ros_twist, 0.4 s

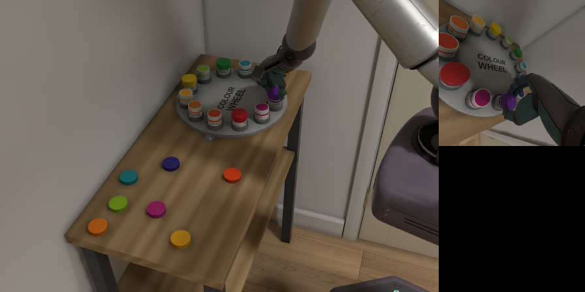R 527 -193 63, -8 -18 -98, 90 -43 0, 35, tips 15 22 124, 24 72 125, 6 72 125, -10 43 56, -22 41 51. Base. Camera 11 785 848, 44 -60 -66, -83 -56 -4

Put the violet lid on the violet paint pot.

twist: {linear: {x: 0.002, y: -0.001, z: -0.012}, angular: {x: 0.32, y: -0.16, z: 0.01}}
gripper: {position: 0.020}
thumb: {thumb_x: 0.000, thumb_y: 0.000, thumb_z: 0.000}
index: {index_x: 0.000, index_y: 0.000, index_z: 0.000}
middle: {middle_x: 0.000, middle_y: 0.000, middle_z: 0.000}
ring: {ring_x: 0.000, ring_y: 0.000, ring_z: 0.000}
little: {little_x: 0.000, little_y: 0.000, little_z: 0.000}
cmd_vel: {linear: {x: 0.000, y: 0.000}, angular: {z: 0.000}}
